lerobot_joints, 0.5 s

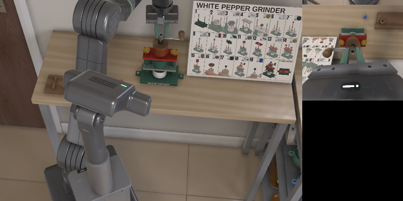R joints 45 33 70 0 77 -21, 395 -422 234, 0 0 -100, 41 91 0, 21. Torso joints 467. Base. Camera -630 86 1372, 54 -25 -80, -41 -91 1
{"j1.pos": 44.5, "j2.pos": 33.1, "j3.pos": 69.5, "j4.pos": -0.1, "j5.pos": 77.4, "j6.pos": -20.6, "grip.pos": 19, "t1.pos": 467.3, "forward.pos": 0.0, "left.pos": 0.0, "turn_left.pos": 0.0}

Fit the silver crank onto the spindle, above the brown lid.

{"j1.pos": 44.5, "j2.pos": 34.0, "j3.pos": 71.0, "j4.pos": -0.1, "j5.pos": 75.0, "j6.pos": -20.5, "grip.pos": 0, "t1.pos": 467.4, "forward.pos": -0.1, "left.pos": 0.0, "turn_left.pos": 0.0}
